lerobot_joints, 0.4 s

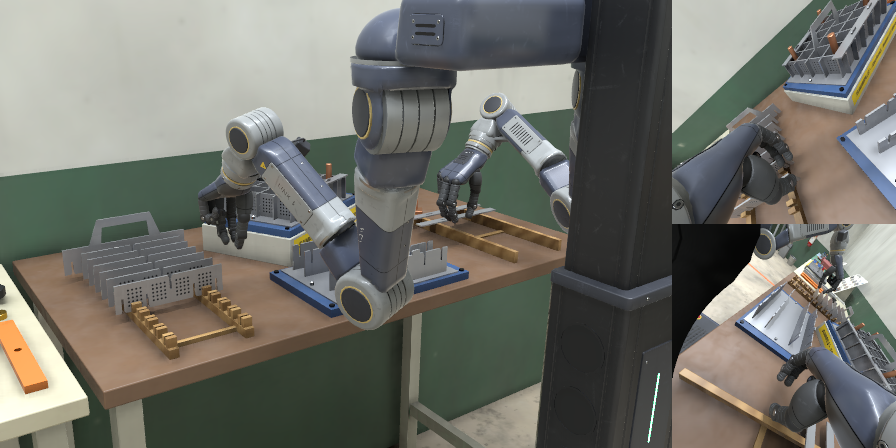R joints 43 41 -30 79 62 -115 -82, 457 -273 76, -1 0 -100, 1 100 0, 32, tips 15 23 125, 23 70 125, 6 70 125, -10 40 67, -22 39 60. L joints -16 24 32 114 -1 -97 -19, 481 251 112, 2 0 -100, -100 0 -2, 18, tips 15 -30 124, 24 -64 126, 6 -64 125, -10 -41 66, -21 -39 60. Torso joints 611. Base. Camera -590 765 505, 79 -54 -30, -56 -83 0
{"right_j1.pos": 43.5, "right_j2.pos": 41.2, "right_j3.pos": -30.3, "right_j4.pos": 78.8, "right_j5.pos": 62.2, "right_j6.pos": -115.4, "right_j7.pos": -82.4, "right_grip.pos": 33, "right_thumb_x.pos": 15.2, "right_thumb_y.pos": 23.3, "right_thumb_z.pos": 124.6, "right_index_x.pos": 23.4, "right_index_y.pos": 70.4, "right_index_z.pos": 125.1, "right_middle_x.pos": 6.4, "right_middle_y.pos": 70.2, "right_middle_z.pos": 124.8, "right_ring_x.pos": -9.8, "right_ring_y.pos": 40.0, "right_ring_z.pos": 66.5, "right_little_x.pos": -21.6, "right_little_y.pos": 39.2, "right_little_z.pos": 59.9, "left_j1.pos": -15.9, "left_j2.pos": 23.6, "left_j3.pos": 32.3, "left_j4.pos": 114.0, "left_j5.pos": -1.3, "left_j6.pos": -97.4, "left_j7.pos": -18.6, "left_grip.pos": 19, "left_thumb_x.pos": 15.1, "left_thumb_y.pos": -30.3, "left_thumb_z.pos": 124.0, "left_index_x.pos": 23.9, "left_index_y.pos": -63.7, "left_index_z.pos": 125.5, "left_middle_x.pos": 6.3, "left_middle_y.pos": -63.5, "left_middle_z.pos": 125.3, "left_ring_x.pos": -9.6, "left_ring_y.pos": -40.6, "left_ring_z.pos": 66.2, "left_little_x.pos": -21.2, "left_little_y.pos": -38.7, "left_little_z.pos": 59.6, "t1.pos": 610.7, "forward.pos": 0.0, "left.pos": 0.0, "turn_left.pos": 0.0}

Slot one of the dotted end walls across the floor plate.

{"right_j1.pos": 43.5, "right_j2.pos": 41.2, "right_j3.pos": -30.3, "right_j4.pos": 78.8, "right_j5.pos": 62.2, "right_j6.pos": -115.4, "right_j7.pos": -82.4, "right_grip.pos": 34, "right_thumb_x.pos": 15.3, "right_thumb_y.pos": 23.0, "right_thumb_z.pos": 123.8, "right_index_x.pos": 23.4, "right_index_y.pos": 70.6, "right_index_z.pos": 125.1, "right_middle_x.pos": 6.4, "right_middle_y.pos": 70.4, "right_middle_z.pos": 124.8, "right_ring_x.pos": -10.6, "right_ring_y.pos": 40.0, "right_ring_z.pos": 66.0, "right_little_x.pos": -21.4, "right_little_y.pos": 39.2, "right_little_z.pos": 60.0, "left_j1.pos": -2.4, "left_j2.pos": 30.7, "left_j3.pos": 37.3, "left_j4.pos": 105.0, "left_j5.pos": 2.9, "left_j6.pos": -98.4, "left_j7.pos": -34.6, "left_grip.pos": 19, "left_thumb_x.pos": 15.1, "left_thumb_y.pos": -30.7, "left_thumb_z.pos": 124.1, "left_index_x.pos": 23.9, "left_index_y.pos": -63.8, "left_index_z.pos": 125.5, "left_middle_x.pos": 6.3, "left_middle_y.pos": -63.4, "left_middle_z.pos": 125.2, "left_ring_x.pos": -9.6, "left_ring_y.pos": -40.6, "left_ring_z.pos": 66.3, "left_little_x.pos": -20.7, "left_little_y.pos": -37.9, "left_little_z.pos": 59.5, "t1.pos": 610.4, "forward.pos": -0.2, "left.pos": 0.0, "turn_left.pos": 0.0}
